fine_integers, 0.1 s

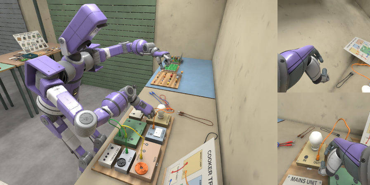R 531 64 68, 6 37 -93, 98 -17 -1, 14, tips 18 27 107, 17 67 108, 6 43 74, -10 40 66. L 591 216 335, 54 -38 -75, -61 44 -66, 13, tips 18 -27 106, 17 -67 108, 7 -43 74, -10 -40 66. Base. Camera 744 -697 694, -30 81 -50, 94 35 1
53122,6411,6781,-21910,-18371,-4163,1367,1762,2665,10690,1746,6721,10770,629,4343,7431,-986,4035,6604,59075,21640,33513,-12126,23783,-8891,1299,1755,-2720,10643,1713,-6729,10812,651,-4309,7402,-976,-3978,6610,0,0,0

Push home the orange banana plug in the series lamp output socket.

54325,6512,6682,-21943,-18345,-4217,1366,1755,2664,10681,1744,6705,10767,629,4347,7446,-991,4013,6536,59067,21612,33506,-12120,23787,-8898,1310,1748,-2716,10635,1698,-6687,10806,652,-4327,7334,-978,-4022,6574,0,2,-2
